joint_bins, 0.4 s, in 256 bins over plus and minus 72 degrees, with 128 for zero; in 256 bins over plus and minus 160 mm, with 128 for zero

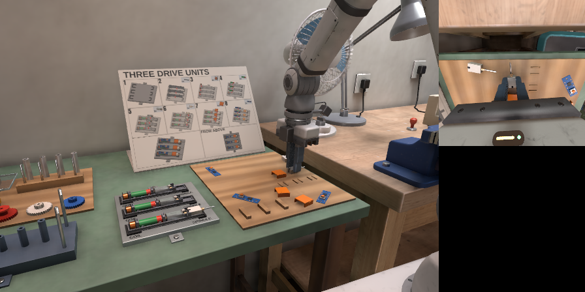R joints 1 21 119 -1 40 81, 509 -12 866, 0 -1 -100, -99 -14 0, 17. Torso joints 417. Camera -95 420 1172, 89 -32 -33, -34 -94 0

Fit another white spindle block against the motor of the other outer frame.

127 123 126 128 135 129 0 128
